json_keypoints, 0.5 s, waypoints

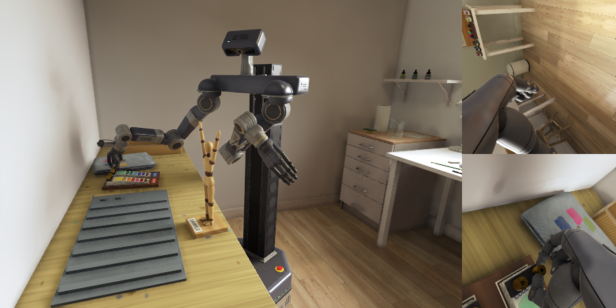R 479 -508 52, 0 0 -100, -1 -100 0, 3, tips 17 34 106, 21 59 108, 6 45 63, -10 43 56, -22 42 51. L 200 342 185, -70 29 -65, -58 -76 29, 96, tips 15 12 123, 21 -106 124, 4 -106 125, -13 -107 122, -28 -104 102. Base. Camera 1057 883 533, -70 -66 -27, -69 72 1
{"right": {"points": [479.5, -507.9, 172.4, 479.4, -496.4, 52.4, 479.1, -519.4, 52.4], "thumb": [16.9, 33.9, 106.2], "index": [20.6, 58.9, 108.3], "middle": [6.3, 44.7, 63.0], "ring": [-10.1, 43.1, 56.1], "little": [-22.0, 42.3, 50.7]}, "left": {"points": [284.1, 307.0, 263.4, 166.1, 297.6, 202.1, 233.5, 385.7, 168.5], "thumb": [15.0, 12.0, 123.1], "index": [21.1, -105.7, 124.2], "middle": [4.0, -106.2, 125.3], "ring": [-12.5, -106.9, 121.5], "little": [-28.2, -104.4, 102.2]}, "base": [0.0, 0.0, 0.000]}

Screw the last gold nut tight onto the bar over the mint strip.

{"right": {"points": [480.3, -509.0, 171.6, 469.6, -498.7, 51.7, 490.0, -519.1, 51.6], "thumb": [15.3, 30.3, 106.7], "index": [23.8, 64.2, 108.4], "middle": [6.3, 44.2, 66.0], "ring": [-10.1, 42.1, 58.1], "little": [-22.0, 40.8, 52.7]}, "left": {"points": [282.7, 306.4, 264.1, 164.8, 297.3, 202.7, 232.6, 385.1, 168.9]}, "base": [0.3, 0.3, 0.000]}
